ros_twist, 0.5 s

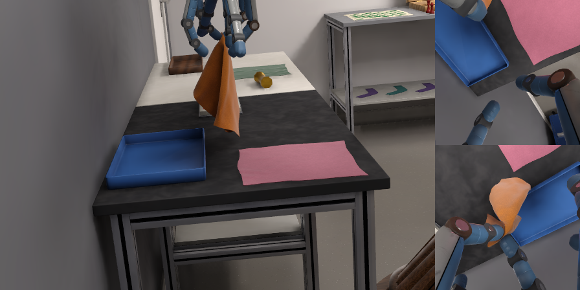R 632 -17 1070, 15 0 -99, 96 25 15, 0, tips 0 -21 176, 115 0 177, 0 -2 173, -116 0 177. L 633 210 1070, 15 0 -99, -96 -25 -14, 41, tips 0 30 179, 146 0 158, 0 -30 179, -145 0 158. Base. Camera 644 1527 1255, 1 -96 -28, -100 2 -9

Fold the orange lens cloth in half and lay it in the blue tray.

right_twist: {linear: {x: -0.194, y: -0.016, z: 0.004}, angular: {x: 0.00, y: 0.00, z: 0.00}}
right_gripper: {position: 0.000}
right_thumb: {thumb_x: 0.000, thumb_y: 0.000, thumb_z: 0.000}
right_index: {index_x: 0.000, index_y: 0.000, index_z: 0.000}
right_middle: {middle_x: 0.000, middle_y: 0.000, middle_z: 0.000}
right_ring: {ring_x: 0.000, ring_y: 0.000, ring_z: 0.000}
left_twist: {linear: {x: -0.188, y: -0.002, z: 0.005}, angular: {x: 0.00, y: -0.01, z: 0.00}}
left_gripper: {position: 0.038}
left_thumb: {thumb_x: 0.000, thumb_y: -0.002, thumb_z: 0.000}
left_index: {index_x: 0.000, index_y: 0.000, index_z: 0.000}
left_middle: {middle_x: 0.000, middle_y: 0.002, middle_z: 0.000}
left_ring: {ring_x: 0.000, ring_y: 0.000, ring_z: 0.000}
cmd_vel: {linear: {x: 0.000, y: 0.000}, angular: {z: 0.000}}
